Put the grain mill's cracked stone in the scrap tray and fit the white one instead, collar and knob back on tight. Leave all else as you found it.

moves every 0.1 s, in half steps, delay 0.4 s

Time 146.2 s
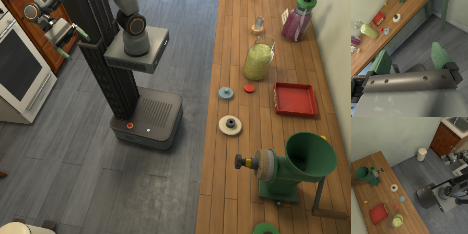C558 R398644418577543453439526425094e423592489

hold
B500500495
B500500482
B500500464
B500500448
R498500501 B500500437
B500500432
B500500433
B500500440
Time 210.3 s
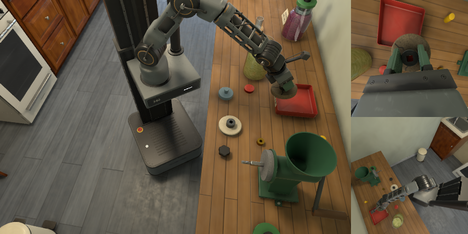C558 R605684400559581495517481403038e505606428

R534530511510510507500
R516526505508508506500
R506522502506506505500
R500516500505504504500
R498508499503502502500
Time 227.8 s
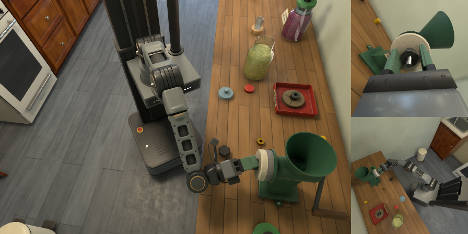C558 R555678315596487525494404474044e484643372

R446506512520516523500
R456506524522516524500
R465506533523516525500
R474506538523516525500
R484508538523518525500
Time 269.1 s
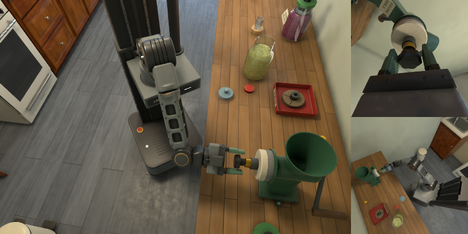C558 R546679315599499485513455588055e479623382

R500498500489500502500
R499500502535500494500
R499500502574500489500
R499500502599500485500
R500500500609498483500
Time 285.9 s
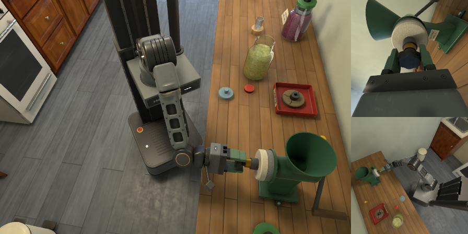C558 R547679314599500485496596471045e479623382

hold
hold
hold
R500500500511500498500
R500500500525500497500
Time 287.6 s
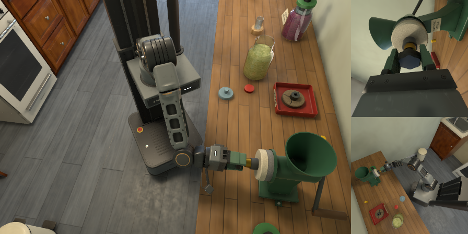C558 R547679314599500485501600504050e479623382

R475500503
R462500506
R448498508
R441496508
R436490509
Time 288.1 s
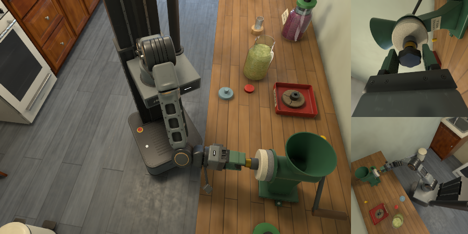C558 R545679315599500485501600506060e479622382

R433486512
R439488511
R451490508
R466492505
R480494503
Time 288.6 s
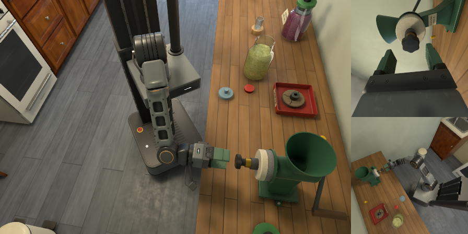C558 R531678317599500484501600506070e472619384

R492498501
hold
hold
hold
hold
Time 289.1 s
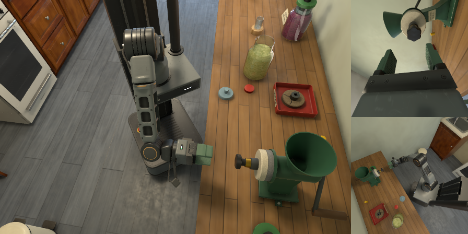C558 R520675319599500485501600506070e466616386

hold
hold
hold
hold
hold
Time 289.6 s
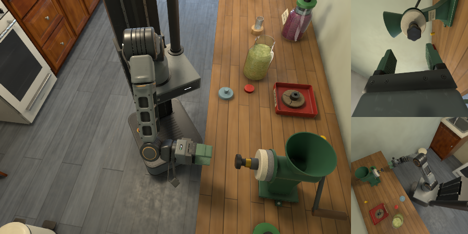C558 R519675319599500485501600506070e466616386

hold
hold
hold
hold
hold
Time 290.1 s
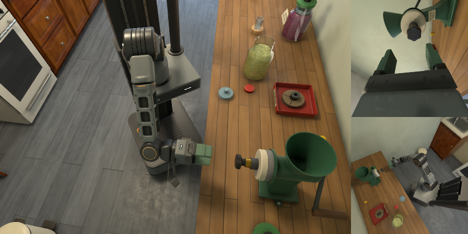C558 R519675319599500485501600506070e466616386

done
